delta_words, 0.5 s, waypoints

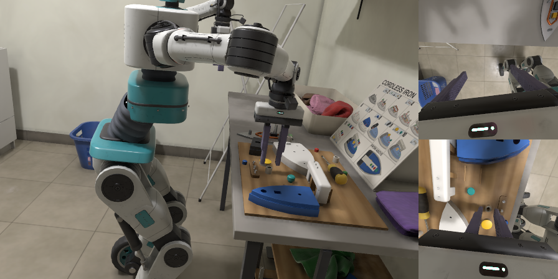R 220 402 921, 0 100 0, -100 0 4, 32. L 63 240 1530, 0 100 0, 14 0 -99, 128. Base. Camera 451, 4 36 93, 100 -10 0

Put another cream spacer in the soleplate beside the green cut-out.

R right 1 down 19 tipaway 0 close 32 L right 0 B500500500
